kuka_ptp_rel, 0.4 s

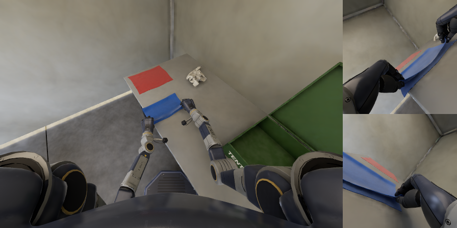R joints 1 19 -8 49 122 -22 -125, 638 -81 29, 61 28 -74, 67 32 67, 0, tips 12 41 125, 21 50 125, 3 50 127, -13 47 121, -27 49 109. L joints 19 -13 -29 78 -130 -21 129, 497 136 27, 66 5 -75, -74 -7 -66, 0, tips 15 -43 125, 21 -52 126, 3 -49 125, -13 -47 122, -27 -49 109. Torso joints 656. Base. Head 0 57. Camera 103 0 724, 54 0 -84, 0 -100 0

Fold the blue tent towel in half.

R: PTP_REL {A1 0.01, A2 -0.58, A3 0.67, A4 -0.20, A5 0.48, A6 -0.80, A7 -1.06}
L: PTP_REL {A1 -1.13, A2 -0.23, A3 0.37, A4 -0.90, A5 -0.92, A6 -1.31, A7 1.29}
